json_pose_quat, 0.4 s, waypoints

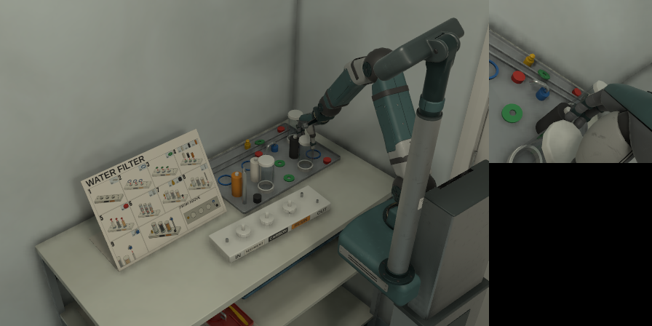R 622 -113 128, 0 0 -100, 97 -22 0, 71, tips 15 4 125, 24 90 126, 6 90 125. Base. Camera -696 1084 1378, 65 -46 -61, -58 -81 -1
{"arm": {"position": [0.622, -0.113, 0.128], "rotation": [0.001, -0.782, -0.624, 0.001], "gripper": 0.071, "thumb": [0.015, 0.004, 0.125], "index": [0.024, 0.090, 0.126], "middle": [0.006, 0.090, 0.125]}, "base": [0.000, 0.000, 0.000]}

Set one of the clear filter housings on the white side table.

{"arm": {"position": [0.622, -0.112, 0.127], "rotation": [0.003, -0.779, -0.627, -0.001], "gripper": 0.064, "thumb": [0.015, 0.007, 0.125], "index": [0.024, 0.086, 0.126], "middle": [0.006, 0.085, 0.125]}}
